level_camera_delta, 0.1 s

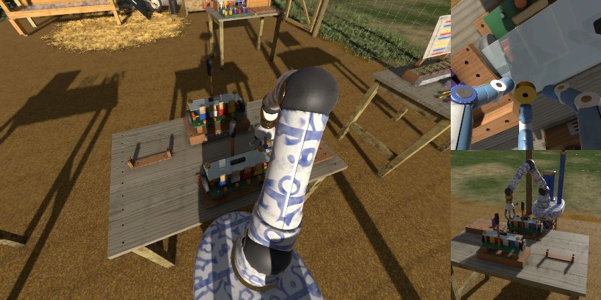R 168 626 533, 0 100 1, -77 -1 64, 36, tips 0 -25 146, 16 24 146, -22 12 147. Base. Camera 785, 0 77 64, 100 0 0

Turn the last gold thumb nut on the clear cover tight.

R501500497499439499497t500499500i506486499m500500500 B500500500
